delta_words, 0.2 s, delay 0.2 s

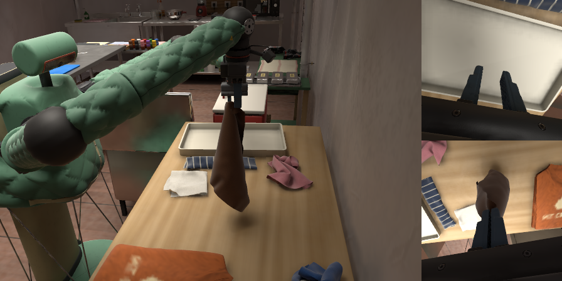R 61 345 897, 0 100 0, -10 0 -100, 2. L 79 563 1375, 0 100 0, -100 0 10, 28. Base. Camera 746, -2 46 89, 100 4 0

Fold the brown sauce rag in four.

R right 0 close 2 L right 0 B500500500
